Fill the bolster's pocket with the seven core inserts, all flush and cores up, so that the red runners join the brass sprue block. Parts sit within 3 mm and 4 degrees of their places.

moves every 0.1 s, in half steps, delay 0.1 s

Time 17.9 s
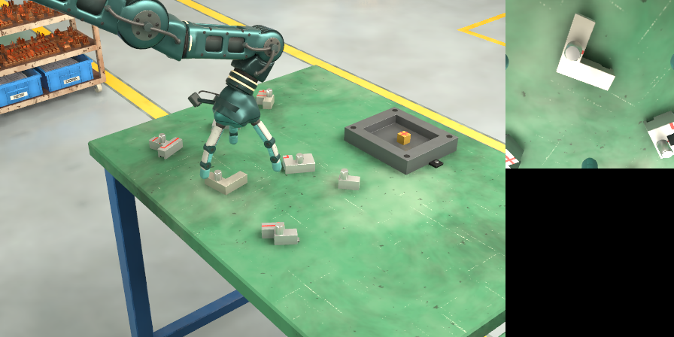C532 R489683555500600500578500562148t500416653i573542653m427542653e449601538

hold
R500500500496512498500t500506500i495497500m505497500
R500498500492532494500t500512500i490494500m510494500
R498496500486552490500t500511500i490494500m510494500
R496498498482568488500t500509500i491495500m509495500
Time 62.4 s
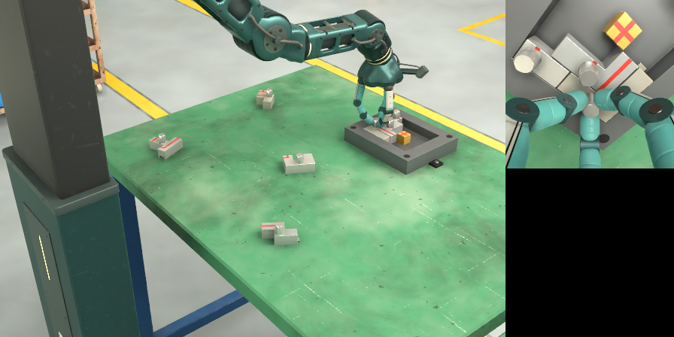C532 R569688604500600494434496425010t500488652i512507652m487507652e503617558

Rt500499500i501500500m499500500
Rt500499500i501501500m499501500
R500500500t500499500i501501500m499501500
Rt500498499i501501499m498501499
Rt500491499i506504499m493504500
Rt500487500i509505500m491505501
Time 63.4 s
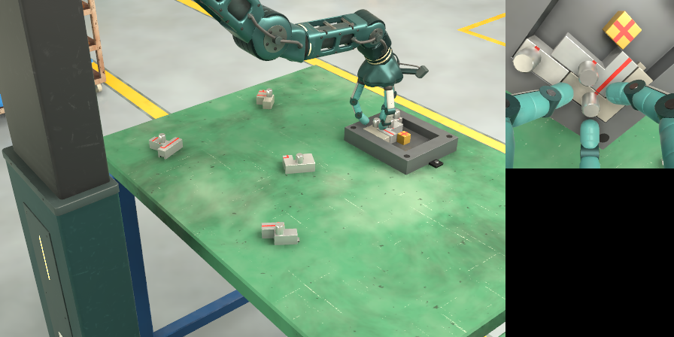C532 R569688604500600494434496425035t500474652i522513653m477513653e503617558

R492454494500498502500
R465456477500482502500
R433476453502462502500
R411492436504448502500
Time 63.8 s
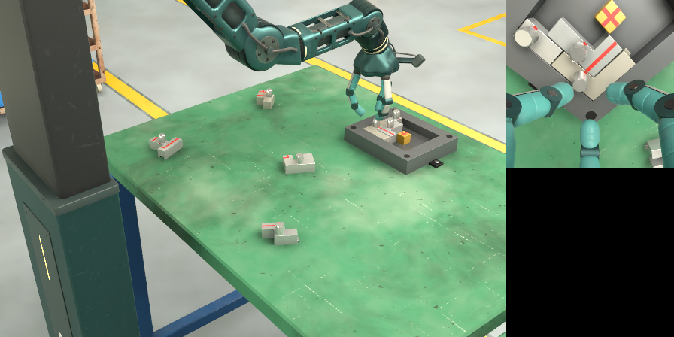C532 R563681601500600494442496419035t500474653i522513653m477513653e499621555

R402500428504442502500
R398504428502438502500
R398506428502436502500
R400506430502436504500
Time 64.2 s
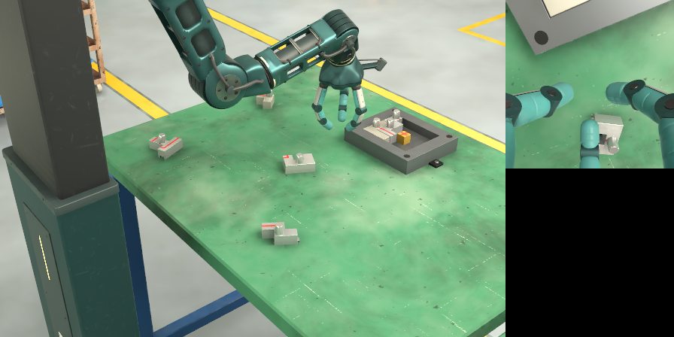C532 R542680585502600498482498402035t500474653i522513653m477513653e482633541

R400506430502438504500
R421510446502452504500
R447516463500470504500
R474514481500484504500
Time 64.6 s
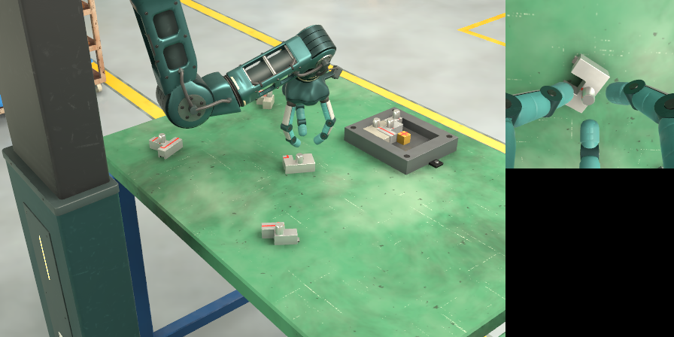C532 R524681572502600500521500402035t500474653i522513653m477513653e467637532

hold
hold
hold
hold
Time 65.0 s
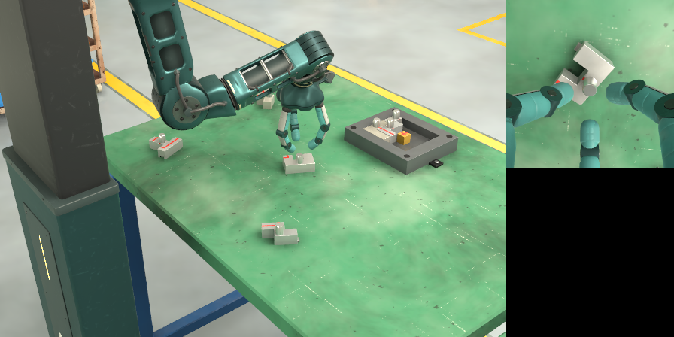C532 R522683571500600501525500403035t500474653i522513653m477513653e465637531

hold
R500522500t500505500i496497500m504497500
R500542500t500506500i495497500m505497500
R500542500t500506500i495497500m505497500
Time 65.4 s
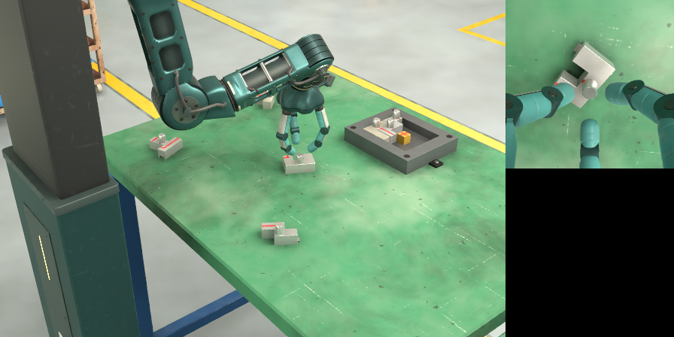C532 R522686571500600500525500403031t500477653i520512653m479512653e465637531

R500530500t500506500i495497500m505497500
R500514500t500506500i495497500m505497500
R500504500t500506500i495497500m505497500
Rt500506500i495497500m505497500
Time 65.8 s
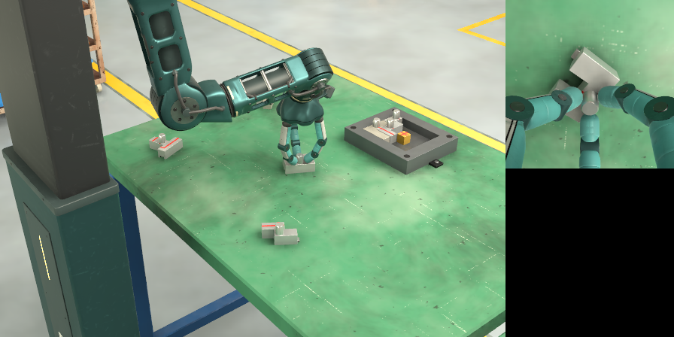C532 R522691571500600500525500403017t500484653i515508653m485509653e465638531

Rt500501499i499499499m505497499
Rt500500499m503498499
Rt500512494i486492492m513493492
R500500500t500522489i475485484m523487484
Rt500522489i475485484m523487484
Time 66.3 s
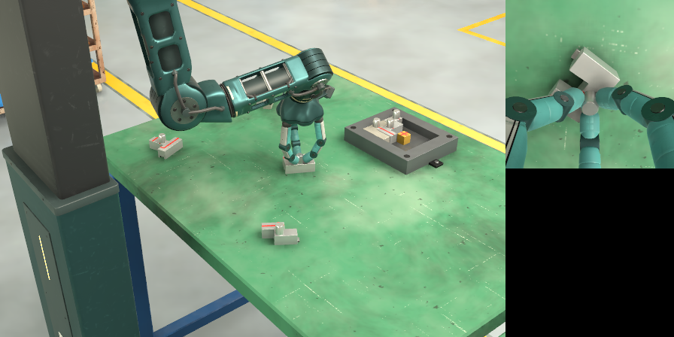C532 R522691571500600500525500403011t500486653i513507652m489507652e464638531

hold
Rt500520489
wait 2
R500470500
R506442502500504500500
R540436509500520500500t500522487i473484481m525485482
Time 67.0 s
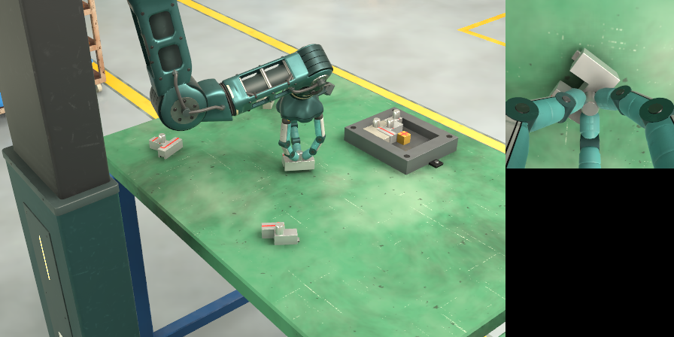C532 R522688571500600500525500403010t500487653i512507653m489506652e464638531

R572446516500538500500t500525485i471482477m528484478
R594464520502552500500t500527483i468481474m530482475
R602478522502558500500i468481474
R602484522502558500500i468481474
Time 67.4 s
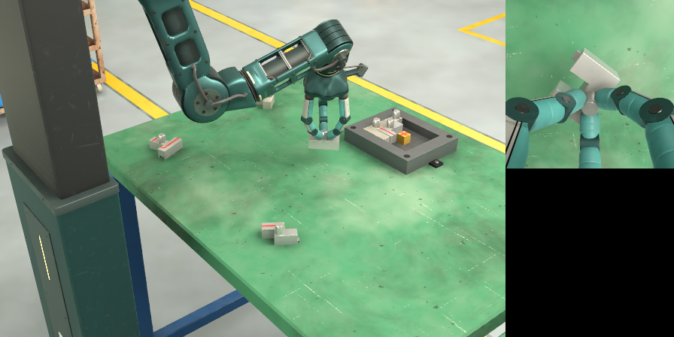C532 R538678574500600501494501400009t500487653i512507653m489506652e475636534

R603484524502558498500i468481474
R602484522502558496500
R604484522502558496500
R602490522502556496500
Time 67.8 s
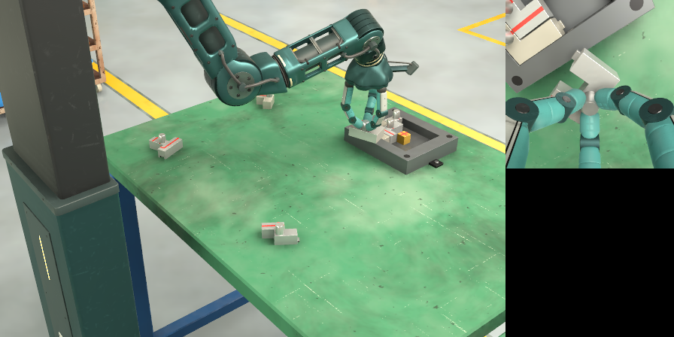C532 R560676579500600502453501412009t500487653i512507652m489506652e489630540

R596498522500550496500
R560516515500532496500
R522532506
R500526500
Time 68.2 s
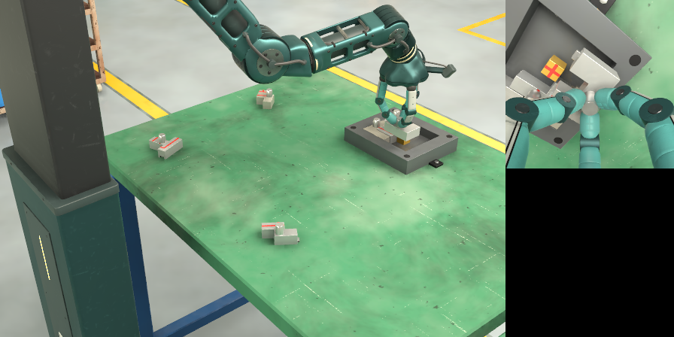C532 R577678583501600502429502430009t500487653i512507653m489506652e502622545

hold
hold
hold
Ri469480474m530483476
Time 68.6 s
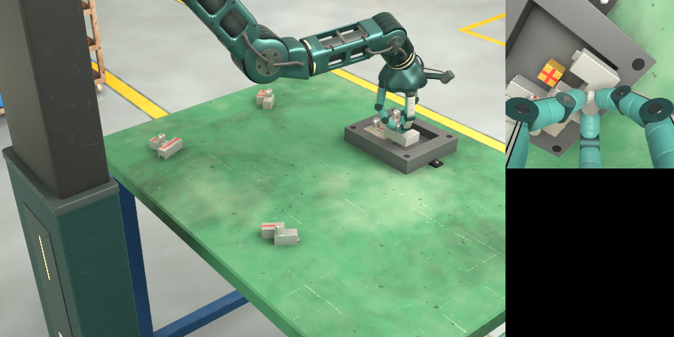C532 R577680583502600502429503430009t500487653i512507653m489506652e502622546

Ri469480474
R500498498500502498500i469480474
R498502496498502498500i469480474
R498506498498502498500i469480474
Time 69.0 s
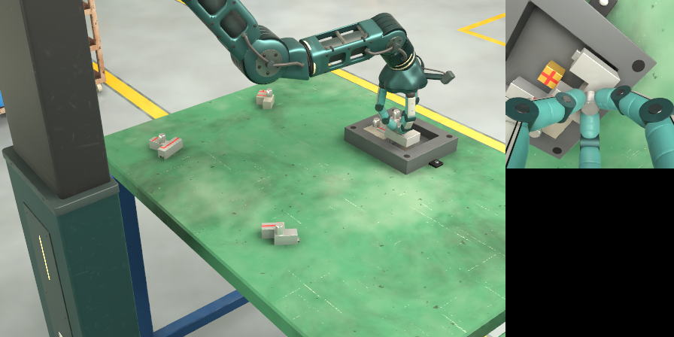C532 R577681583503600501428503430009t500487653i512507652m489506652e501622545

R500508500i469480474
R500508500i469480474
R500506500i469480474
R498508500i469480474
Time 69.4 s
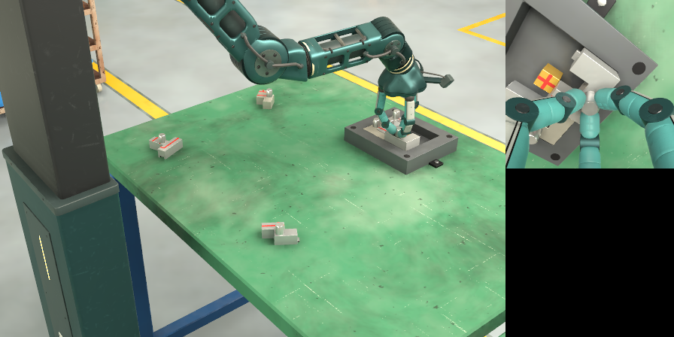C532 R577683583504600501428503431009t500487653i512507652m489506652e501623546

R498508500i469480474
R498508500i469480474
R500508500i469480474
R500508500i469480474
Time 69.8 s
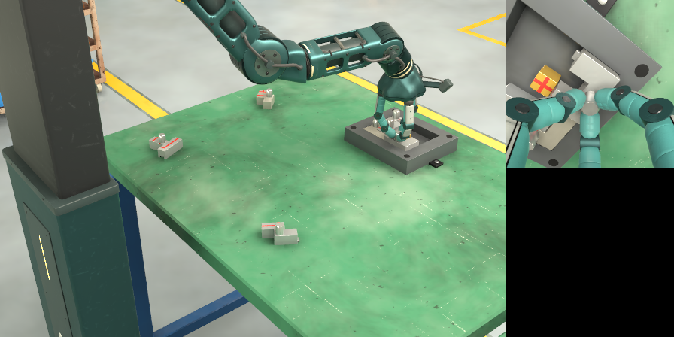C532 R577686583503600501428503431009t500487653i512507652m489506652e501623546

R500506498i469480474
R500508498i469480474
R500508500i469480474
R500504500i469479474
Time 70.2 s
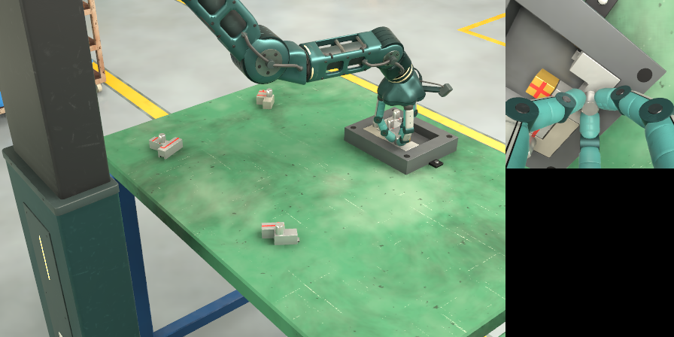C532 R577688583503600501428503431009t500487653i512507652m489506652e501622546

Rt501527483i469479474
Rt501527483i469479474
Rt501527483i469479474
Rt501527483i469479474
R498504500t500514492i483488489m516491490
R498502500t500501500i499500500m501500500
R500500500t500499500i501500500m499500500
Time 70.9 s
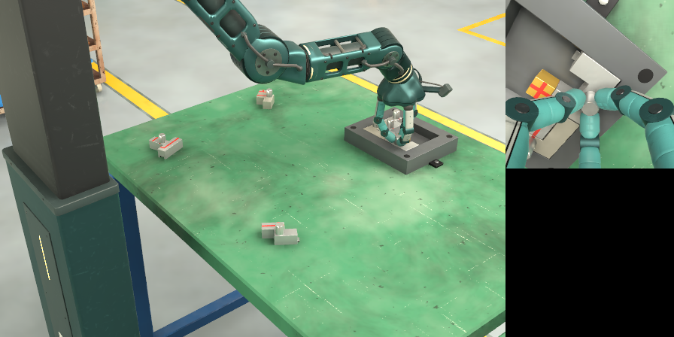C532 R577688583504600501428503431010t500487653i512507653m489506652e501622546

R500500500t500499500i501501500m499501500
Rt500498499i501501499m499501499
Rt500498499i502501499m498501499
Rt500492499i507504499m492504499
Rt500490500i509505500m491505501
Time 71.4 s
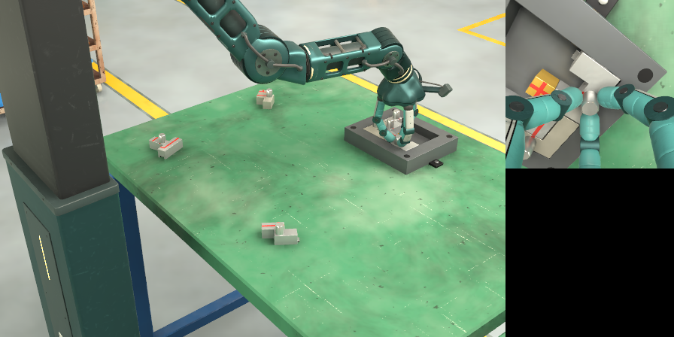C532 R577688583504600501428503431017t500483652i515509652m486508652e501622546

Rt500492500i507504500
hold
Ri501500500m498501500
R498478498
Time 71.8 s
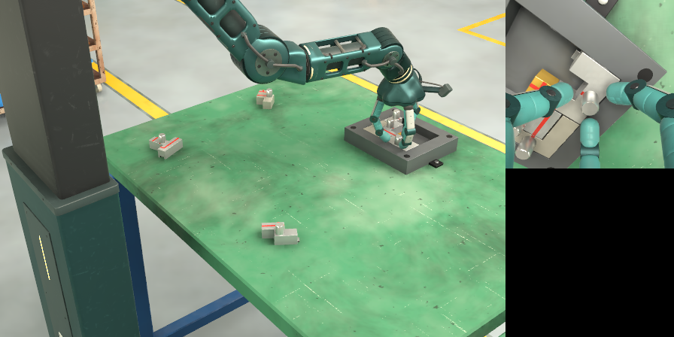C532 R577688583504600501428503431035t500474652i523513652m478512653e501622546

R494450494
R473448471500498500500
R443464437500496502500
R420480414500494502500
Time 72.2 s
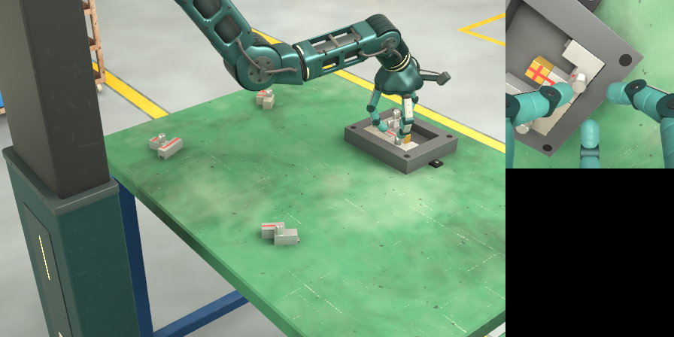C532 R573679578504600501429503430035t500474652i523513652m478513652e498625544

R412492404498492502500
R410500402498490504500
R410502404500490504500
R410504404500490504500
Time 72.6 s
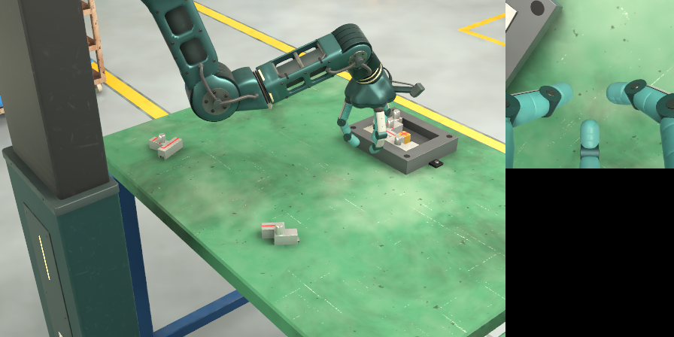C532 R554677558503600501433503426035t500474652i523513652m478513652e480634533

R410504402498490506500
R422504396498490504500
R436504391498490500500
R432506393498492500500
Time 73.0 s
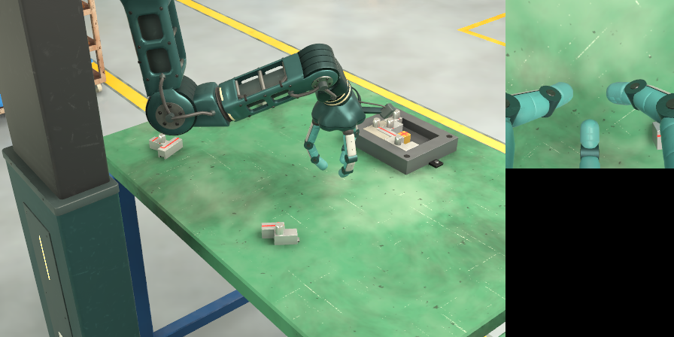C532 R537678536502600501438502421035t500474652i523513652m478513652e463638527

R418508402498494502500
R406508410
R400510418498500504500
R419516440
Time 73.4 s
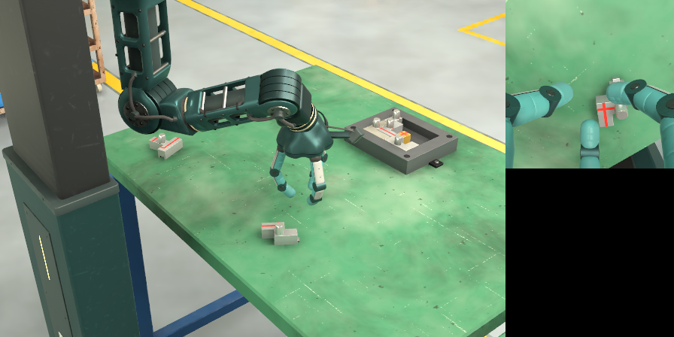C532 R519679515502600501441502419035t500474652i523513652m478513652e451638529

R447524463
R476522483498500504500
R492510494
hold
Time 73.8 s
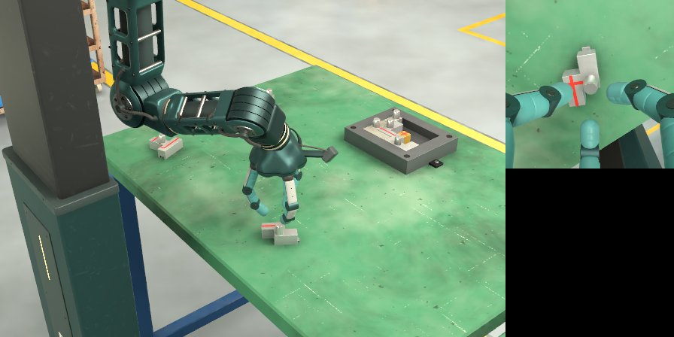C532 R509683508500600501441501419035t500474652i523513652m478513652e447637534

R500500500
hold
hold
hold
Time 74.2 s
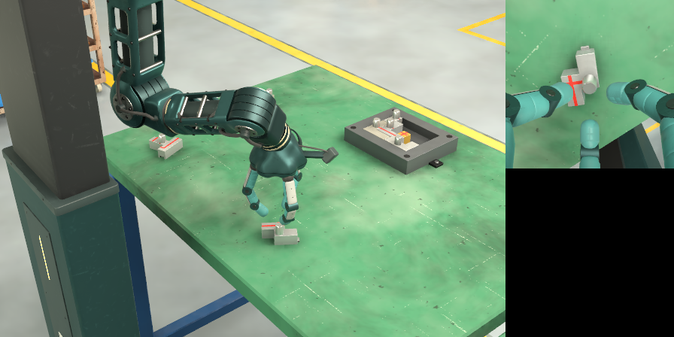C532 R509683508500600500441500419035t500474652i523513652m478513652e447637534

R502502500
hold
hold
R502520500t500501500m501500500
R502540500t500505500i496498500m504498500
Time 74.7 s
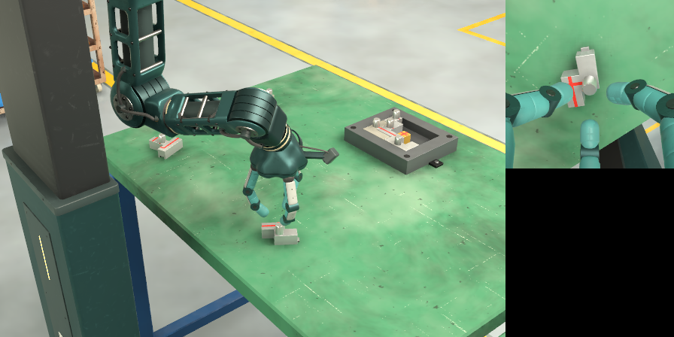C532 R509683508500600500441500419035t500474652i523513652m478513652e447637533

R502542502
R500530502t500505500i496498500m504498500
R500516500t500505500i496498500m504498500
Rt500505500i496498500m504498500
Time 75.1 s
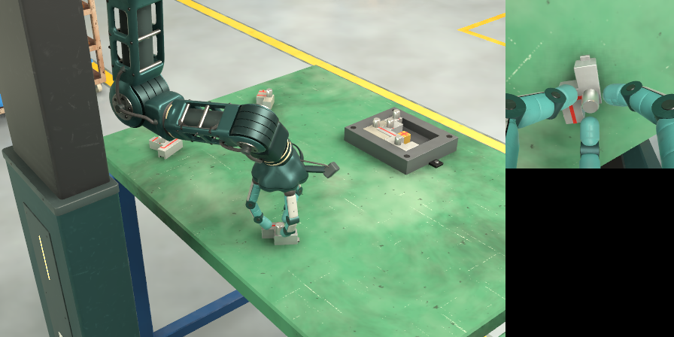C532 R509691508500600500441500419027t500479652i519511652m481511652e447637534

Rt500505500i496498500m504498500
Rt500505500i496498500m504497500
Rt500505500i496498500m504497500
Rt500499500i496498500m505497500
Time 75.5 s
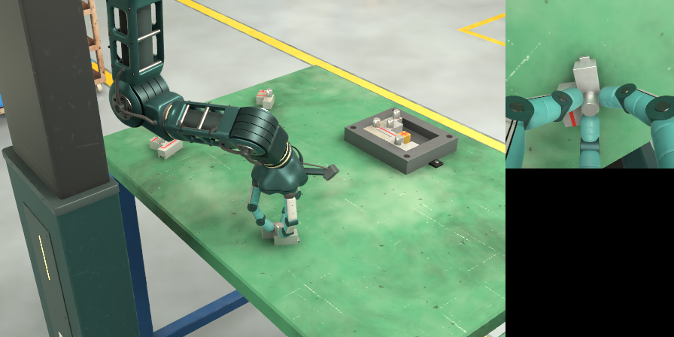C532 R509692508500600500441500419017t500485653i515509652m485508653e447637534

Rt500499500i496498500m502499500
Rt500510495i489493494m512493493
Rt500521489i477487484m523487483
Rt500528483i469482474m531482474
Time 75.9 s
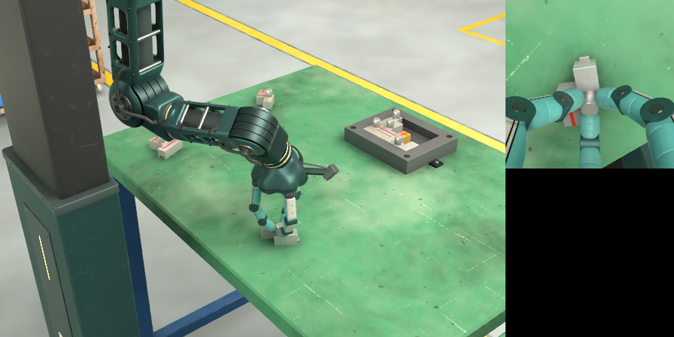C532 R509691508500600500441500419011t500486652i512507653m488507653e447637534

Rt500526484
Rm530483476
Ri470483476
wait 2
R500496500
hold
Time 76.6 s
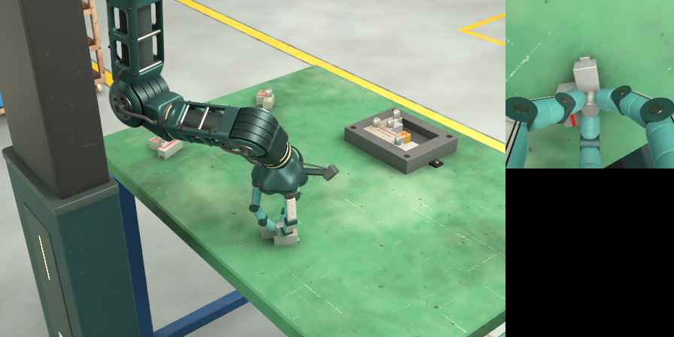C532 R509692508500600500441500419010t500487652i512507652m489506652e447637534

hold
hold
R500470500
R506444504
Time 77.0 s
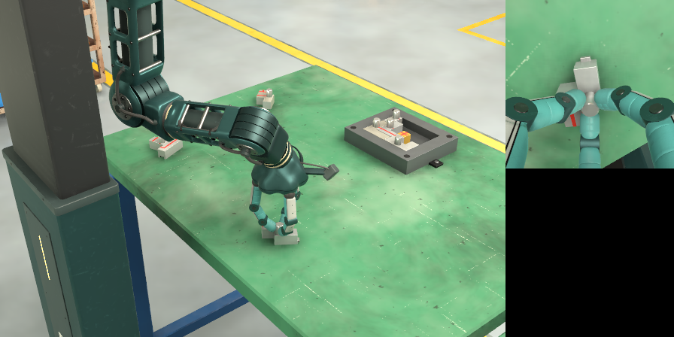C532 R509691508500600500441500419010t500487652i512507652m489506652e447637534

R534440521500492500500
R563452545502484500500
R581468560502482500500
R586484570502480500500
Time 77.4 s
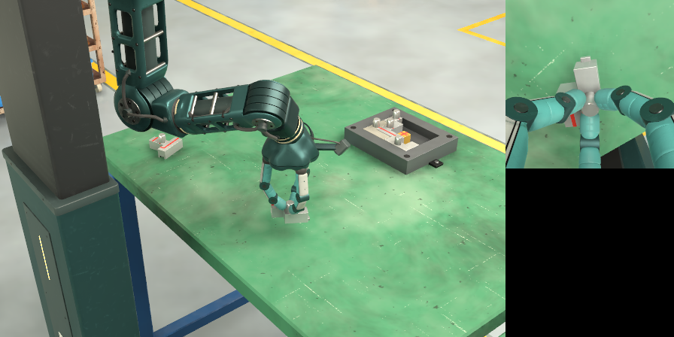C532 R516680513500600500446500416009t500487652i512507652m489506652e451638530

R584490576502480498500
R580490580502478498500
R570488589504476500500i470484476m530484477
R560488593504474502500i470484476m530484477
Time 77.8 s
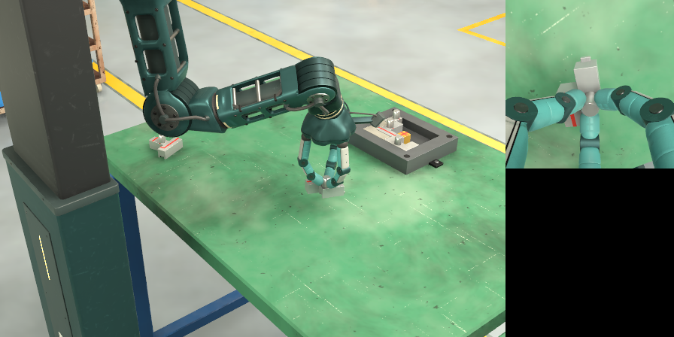C532 R534678529500600500459500409009t500487652i512507652m489506652e465638525

R566490591504476500500i470484476m530484477
R576490584502478498500i470484476m530484477
R580488580502480498500i470484476m530484477
R580488578504480500500i470484476m530485477
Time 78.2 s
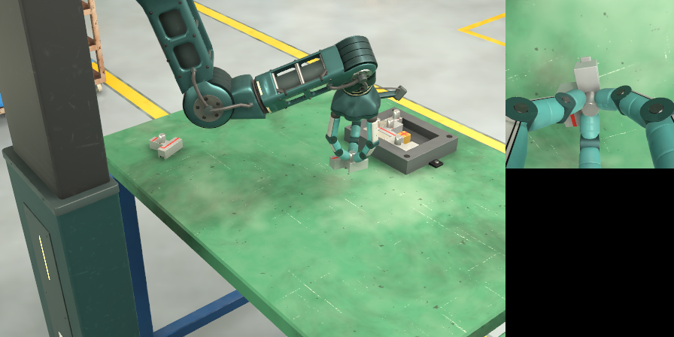C532 R549676549499600501476501403009t500487652i512507652m489506652e481634528

R576490576504480500500i470484476m530485477
R572490572502480500500i470484476m530485477
R557490557502484498500i470484476m530485477
R539492537502490498500i470484476m530485477
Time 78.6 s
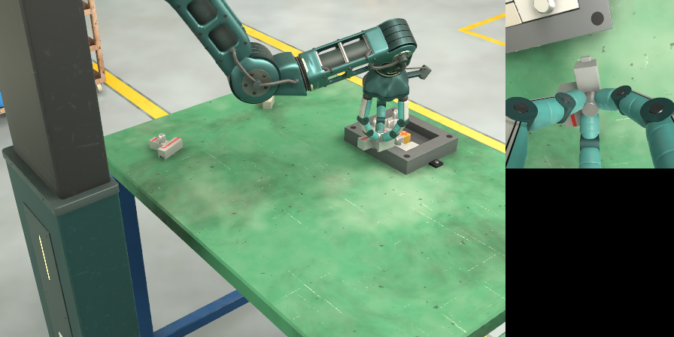C532 R565674566498600502491501400009t500487652i512507652m489506652e500625535

R518496518502494500500i470484476m530485477
R504496504i470484476m530485477
Ri470484476m530485477
Rt500526484i470484476m530485477
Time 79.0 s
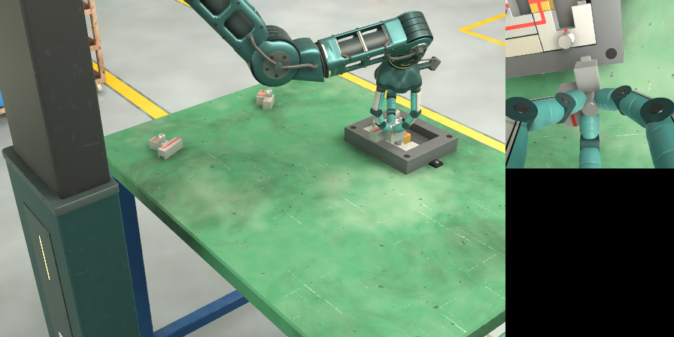C532 R570674571497600502497502400009t500487652i512507652m489506652e507620538

Ri470484476m530485477
Ri469484476m530485477
R500498500i469484476m530485477
R500498500i469484476m530485477
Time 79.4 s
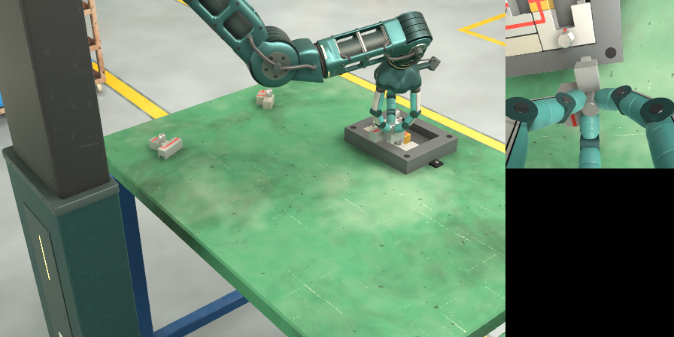C532 R570674571498600502497502400009t500487652i512507652m489506652e506620538

Ri469484476m530486477
R500498500i469484476m530486477
Ri469484476m530486477
Ri469484476m530486477
Ri469485475m530486477 B504500500
Ri469485476m530486478 B517500500
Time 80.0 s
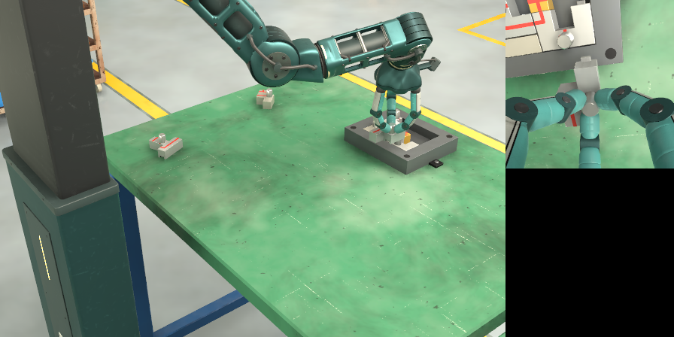C532 R570674571498600502496502400009t500487652i512507652m489506652e506620538

Ri469485476m530486477 B533500500
Ri469485476m530486477 B543500499
Rt500526483i469485476m530486477 B545500499
Ri469485476m530486477 B540500499
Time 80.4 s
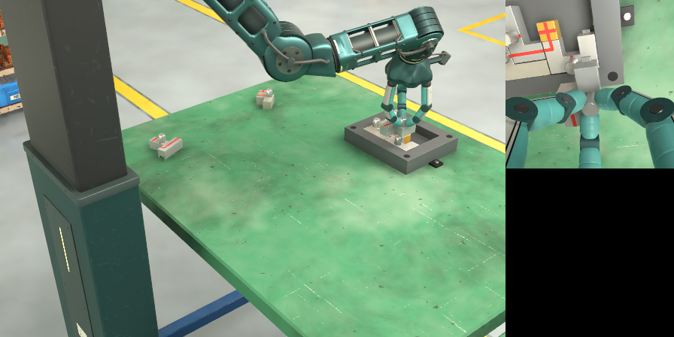C532 R579673577498600503496503400009t500487652i512507652m489506652e516620545

Ri469485476m530486478 B526500500
Ri469485476m530486478
Ri469485476m530487478
Ri469485476m530487478
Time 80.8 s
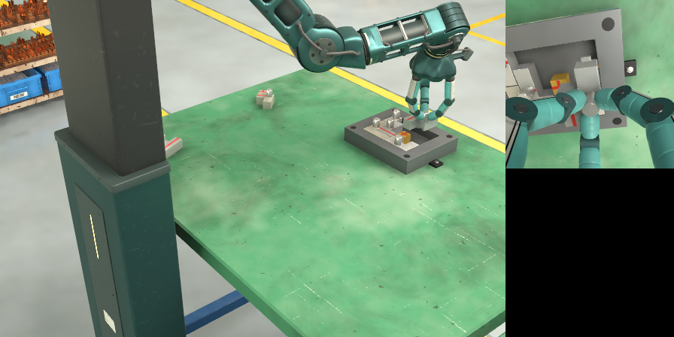C532 R591675586497600502496502400009t500487652i512507652m489506652e526620552

Ri469485476m530487478
Ri469485476m530487478
Ri469485476m530487478
Ri469485476m530487478
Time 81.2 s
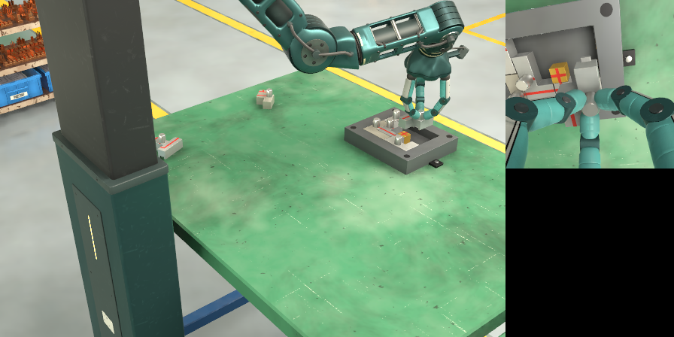C532 R589674584498600503496502400009t500487652i512507652m489506652e525620552

Ri469485476m530487478
Ri469485476m531487478
Ri469485476m531487478
R502502502i469485476m531487478
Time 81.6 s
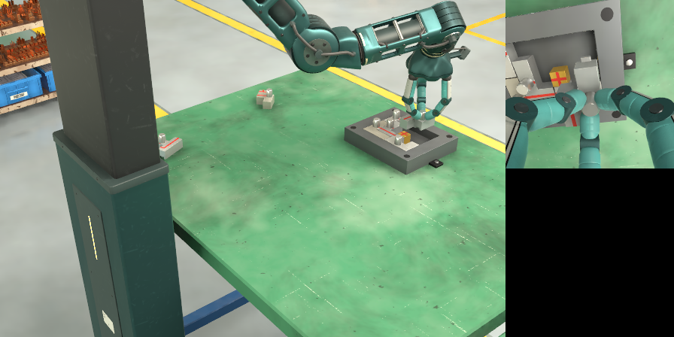C532 R589674585498600502496502400009t500487652i512507652m489506652e525620552

R502510504i469485476m531487478
R500514502i469485475m531487477
R498512500i469485475m531487477
R498506500i469485475m531487477
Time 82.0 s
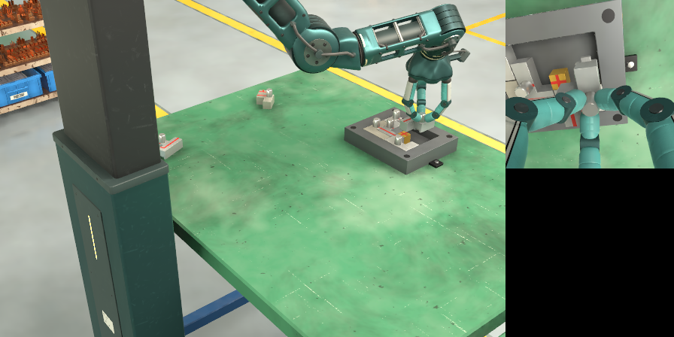C532 R589676585498600502496502400009t500487652i512507652m489506652e525620552

Ri469485476m531487478
R500498500i469485476m531487478
Ri469485476m531487478
Ri469485475m531487477
